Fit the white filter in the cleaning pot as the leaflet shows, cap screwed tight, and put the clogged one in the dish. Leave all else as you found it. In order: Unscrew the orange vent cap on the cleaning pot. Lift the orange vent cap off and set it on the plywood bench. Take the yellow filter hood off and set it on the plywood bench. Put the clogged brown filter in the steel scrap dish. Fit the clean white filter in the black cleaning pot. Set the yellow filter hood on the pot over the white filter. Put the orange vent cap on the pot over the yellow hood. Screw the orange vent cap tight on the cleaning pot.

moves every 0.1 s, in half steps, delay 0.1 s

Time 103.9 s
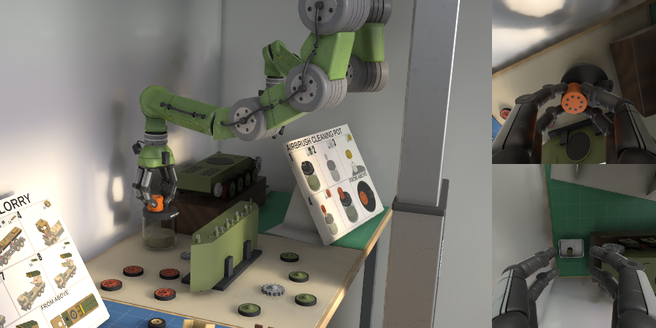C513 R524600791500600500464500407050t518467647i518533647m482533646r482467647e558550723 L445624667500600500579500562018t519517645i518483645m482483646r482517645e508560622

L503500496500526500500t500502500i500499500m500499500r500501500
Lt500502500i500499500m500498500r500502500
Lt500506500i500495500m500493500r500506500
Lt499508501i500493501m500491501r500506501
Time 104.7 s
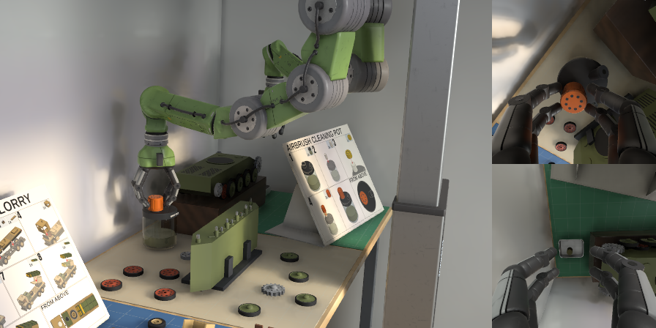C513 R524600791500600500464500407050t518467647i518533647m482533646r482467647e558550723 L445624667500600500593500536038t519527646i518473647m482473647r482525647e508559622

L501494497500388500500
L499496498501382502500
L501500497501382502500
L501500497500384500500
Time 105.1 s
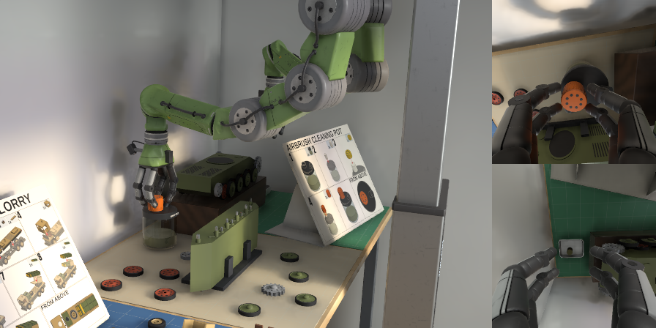C513 R524600791500600500464500407050t518467647i518533647m482533646r482467647e558550723 L445623667500600500542500591038t518527646i518473647m482473646r482527646e508560622

L501498497500384500500
L502498499500384500500
L504500498500384500500
L501498497500382500500
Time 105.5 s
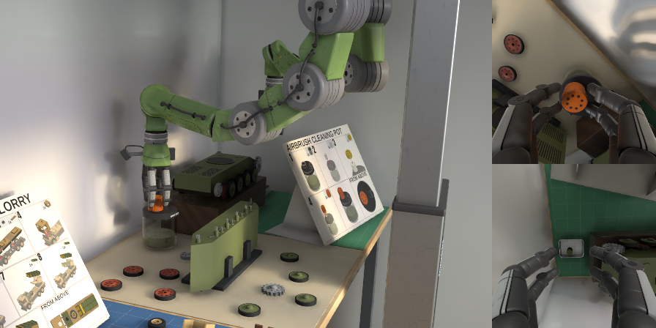C513 R524600791500600500464500407050t518467647i518533647m482533646r482467647e558550723 L445623667500600500458500591038t518527646i518473647m482473646r482527646e508562622

L501498497500384500500
L501498497501384502500
L503500496500382500500
L501498497500382500500
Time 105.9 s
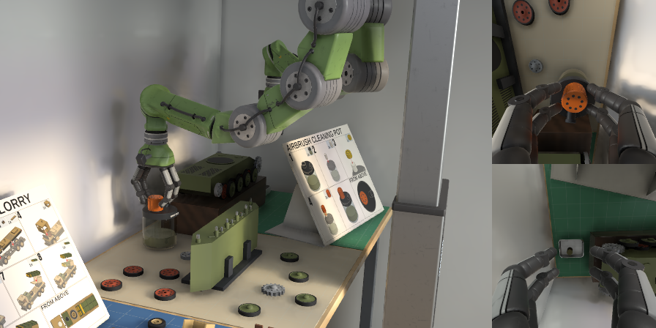C513 R524600791500600500464500407050t518467647i518533647m482533646r482467647e558550723 L445623667500600500403500526038t518527646i518473647m482473646r482527646e508564622

L502498499500384500500
L502500499500384500500t500498500i500503500m500502500r500498500
L501498497500384500500t500496500i500505500m500508500r500495500
L501498497500390500500t500496500i500505500m500504500
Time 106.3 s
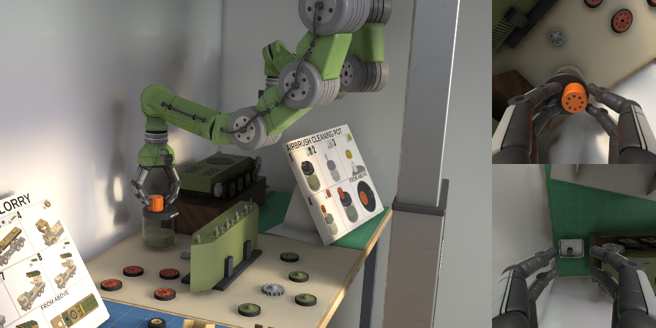C513 R524600791500600500464500407050t518467647i518533647m482533646r482467647e558550723 L445623667500600500418500443037t518526646i518473647m482473646r482527646e508565622

L501498497500430500500t500496500i500505500m500504500r500495500
L503500496t500496500i500505500m500504500r500495500
L503502496t500496500i500504500r500496500
L503504496500508500500t500497499i500505498m500504499r500496499
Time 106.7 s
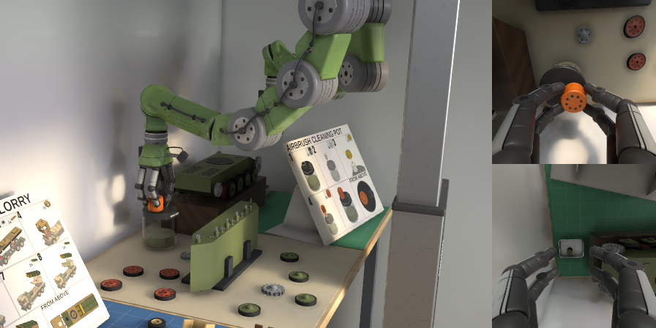C513 R524600791500600500464500407050t518467647i518533647m482533646r482467647e558550723 L445623667500600500458500409025t518521646i518480647m482479646r482521646e508566622

L503504496500548500500t500491496i500515494m500515494r500485494
L503506496500592500500t500487494i500521491m500521491r500479491
L501504497500612500500t500486494i500523490m500524490r500476489
L503502496500616500500t500484494i500525489m500525489r500473488
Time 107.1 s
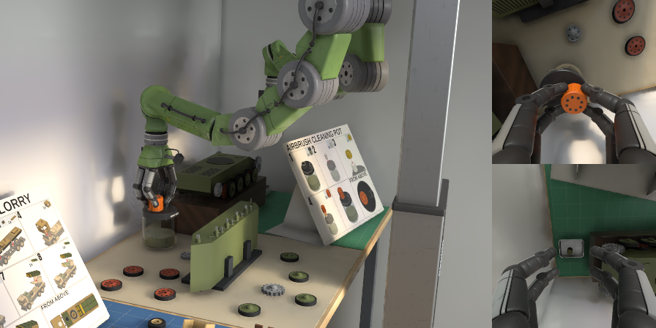C513 R524600791500600500464500407050t518467647i518533647m482533646r482467647e558550723 L445624667500600500430500429017t519517645i518484645m482483645r482518645e508565622

L503502496500616500500t500484493i500526488m500526488r500472487
L501502497500614500500t499480491i500530484m500530485r500467483
L501502497500616500500t499475487i500537477m500537478r500460476
L501502497500616500500t499474485i500538475m500538476r500459474
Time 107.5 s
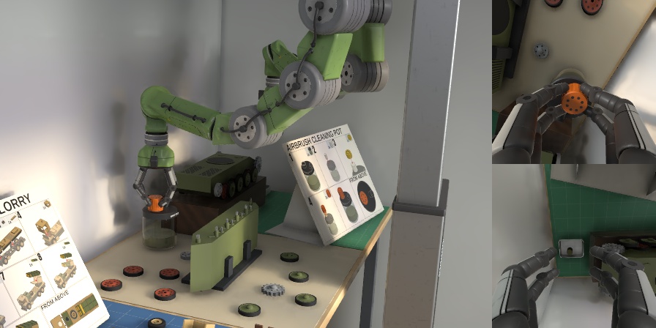C513 R524600791500600500464500407050t518467647i518533647m482533646r482467647e558550723 L445624667500600500400500506015t519516645i518485645m482484645r482518645e508564622

L503504496500614500500i500539475m500539476
L504506498500614500500t499475486r500459474
L504510498500616500500
L504516498500616500500
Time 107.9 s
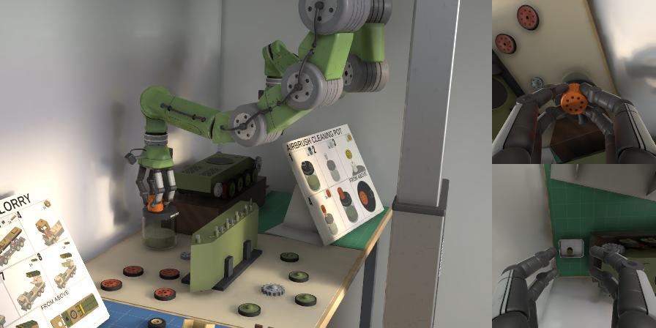C513 R524600791500600500464500407050t518467647i518533647m482533646r482467647e558550723 L445624667500600500440500580014t520514644i518485645m482484645r482517645e508563622

L504522498500614500500
L504528498500614500500
L504528495499616498500
L504528495499614498500
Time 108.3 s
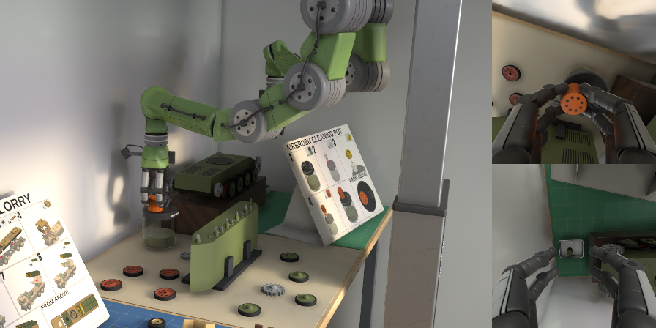C513 R525600791499600500464500407050t518467647i518533647m482533646r482467647e558550723 L445624667499600500521500598014t520514644i518485645m482484644r482517644e507561622

L504528495499600498500
L504528495501586497500
L504528495501570497500
L505526497501556497500
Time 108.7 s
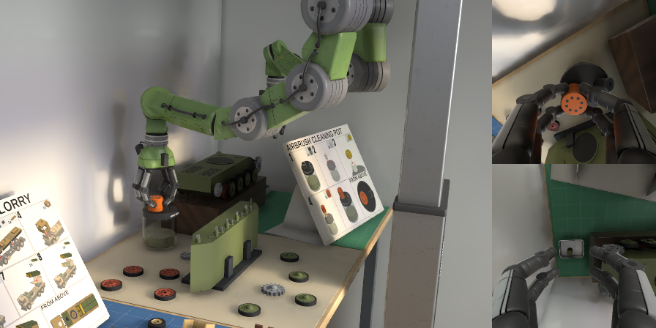C513 R525600791499600500464500407050t518467647i518533647m482533646r482467647e558550723 L445625667499600500582501558014t520514644i518484645m482485644r482517644e507560622

L504526500501534497500
hold
Lm500534478r500461476
hold
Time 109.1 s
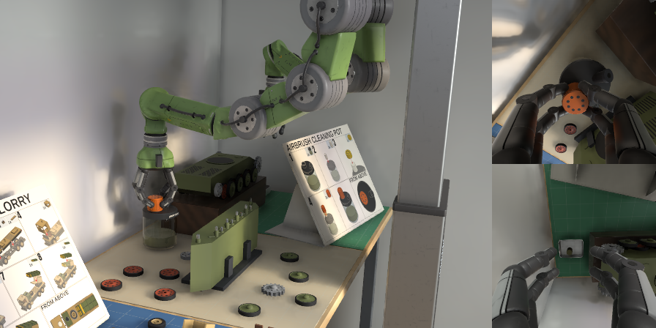C513 R525600791500600500464500407050t518467647i518533647m482533646r482467647e558550723 L444625667499600500593501536013t523513643i518484645m482488643r482516644e507559622

L508524498t496477488i500538476m500533479r500462477
L508514498501500497500t496484492i500528485m500523487r500472485
L508504498501498497500t496502500i500505498m500501499r500495498
L508498498501498497500t497515503i500488502m500484503r500512502
